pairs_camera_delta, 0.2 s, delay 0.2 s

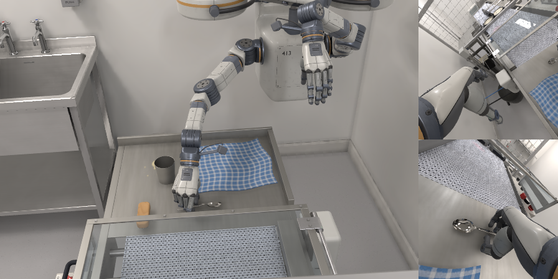R -48 218 1329, 8 87 48, -22 48 -85, 11, tips 17 28 106, 18 66 108, 6 43 74, -10 40 66, -21 39 59. L 290 -144 1241, 5 82 58, -5 -57 82, 96, tips 15 12 123, 21 -106 124, 4 -106 125, -13 -107 122, -28 -104 102. Camera 1837, -5 -82 -58

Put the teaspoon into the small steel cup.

R: position x=+0 y=+2 z=+2 rotation rx=+0.2 ry=+0.0 rz=+0.0 grip=-7 thumb thumb_x=+0 thumb_y=+4 thumb_z=+1 index index_x=+0 index_y=-5 index_z=+0 middle middle_x=+0 middle_y=+0 middle_z=+0 ring ring_x=+0 ring_y=+0 ring_z=+0 little little_x=+0 little_y=+0 little_z=+0 | L: position x=+0 y=+0 z=+0
